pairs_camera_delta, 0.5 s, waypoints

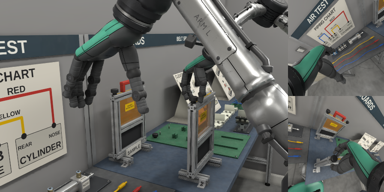R 152 2 828, 2 98 22, -49 -18 86, 36, tips 14 21 124, 24 72 125, 6 71 125, -10 41 60, -22 40 54. L -52 11 451, 3 98 22, 85 9 -51, 96, tips 15 12 123, 21 -106 124, 4 -106 125, -13 -107 122, -28 -104 102. Base. Camera 465, -2 -98 -21

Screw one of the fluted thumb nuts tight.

R: position x=+0 y=-1 z=+1 rotation rx=-0.6 ry=-33.4 rz=-7.4 grip=-1 thumb thumb_x=+0 thumb_y=+0 thumb_z=+0 index index_x=+0 index_y=-1 index_z=+0 middle middle_x=+0 middle_y=+0 middle_z=+0 ring ring_x=+0 ring_y=-1 ring_z=+5 little little_x=+1 little_y=-1 little_z=+5 | L: position x=+0 y=-1 z=+1 rotation rx=-0.1 ry=+0.0 rz=+0.0 | base forward=+0 left=+0 turn_left=+0.0
